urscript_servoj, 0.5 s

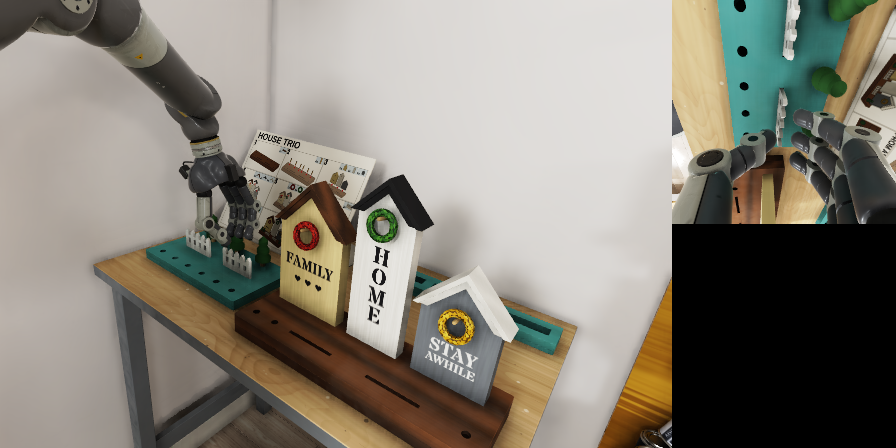R joints -43 61 2 58 -38 71 17, 630 463 115, 20 -15 -97, 94 30 14, 17, tips 0 -21 176, 30 19 178, 0 19 178, -30 19 178. Torso joints 801. Base. Camera 272 -315 492, 59 71 -38, 79 -61 8
servoj([-0.7585, 1.0698, 0.0339, 1.0045, -0.6641, 1.2417, 0.2949])
rq_move(227)
set_thumb([0.000, -0.021, 0.176])
set_index([0.030, 0.019, 0.178])
set_middle([0.000, 0.019, 0.178])
set_ring([-0.030, 0.019, 0.178])
set_torso([0.801])
set_base([0.000, 0.000, 0.0000])

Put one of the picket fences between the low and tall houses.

servoj([-0.7400, 1.0980, 0.0486, 0.9780, -0.6373, 1.2373, 0.3007])
set_base([0.000, 0.000, -0.0001])
